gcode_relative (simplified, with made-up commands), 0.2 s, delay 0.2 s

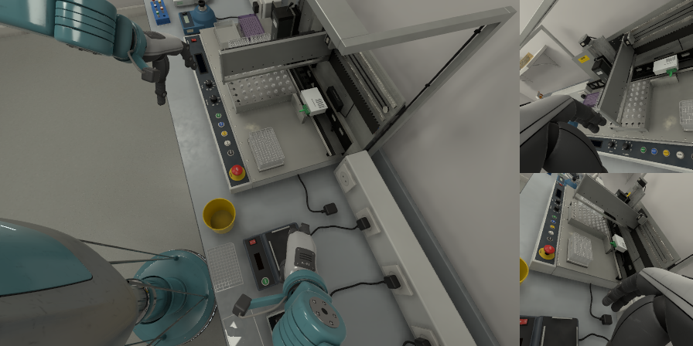R 306 -372 312, -1 1 -100, 99 16 -1, 73, tips 15 5 126, 21 91 126, 4 94 125. L 518 14 421, 1 0 -100, -100 0 -1, 96, tips 15 12 123, 21 -106 124, 4 -106 125. Camera 223 -312 856, 38 13 -91, 44 -89 5

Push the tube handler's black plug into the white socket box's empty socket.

T1 G91 G1 X23.5 Y-9.3 Z-32.4 A0.1 B0.2 C5.3 S67.8
T1 M100 (thumb) 0.4 -6.0 0.0
T1 M100 (index) 0.4 1.5 -1.2
T1 M100 (middle) 0.0 2.4 0.1
T2 G91 G1 X-16.5 Y29.8 Z-0.7
